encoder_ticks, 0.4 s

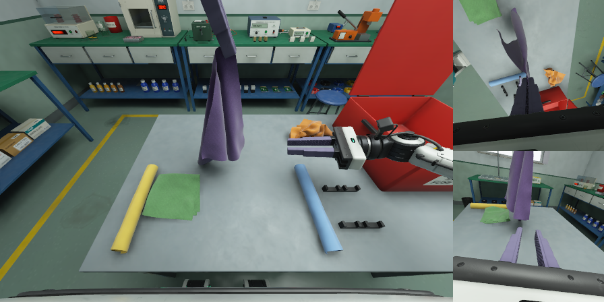R joints 60 75 -78 96 -16 51 -99, 478 -206 953, 26 93 -26, 96 -27 0, 30. L joints 144 11 -124 67 -23 77 127, 495 -5 1214, 11 -39 -92, 99 -6 14, 2. Torso joints 332. Base. Head 0 48. Camera 149 0 1299, 67 0 -74, 0 -100 0
2726,2898,1159,3141,1866,2623,922,30,3682,2177,637,2807,1784,2928,3491,2,332,0,0,2048,2047,2595

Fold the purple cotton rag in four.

2726,2898,1159,3140,1866,2624,922,30,3680,2175,659,2794,1754,2956,3393,0,332,0,0,2048,2046,2595
